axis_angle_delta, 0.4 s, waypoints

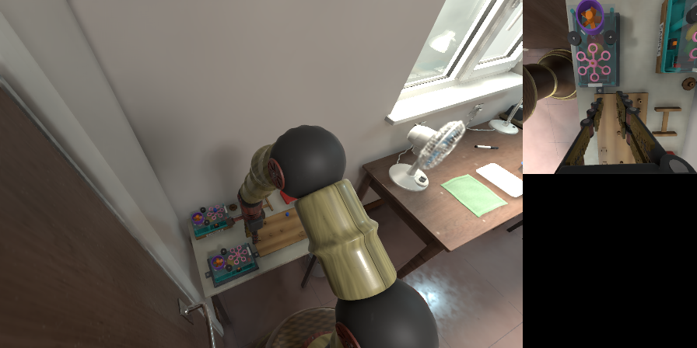R 492 136 115, -1 0 -100, 97 25 -1, 27. Camera 55 180 977, 66 -12 -74, -17 -99 0

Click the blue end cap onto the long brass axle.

position: 9.5 -12.8 -3.2; rotation: -0.16 -0.58 -0.80 0.6
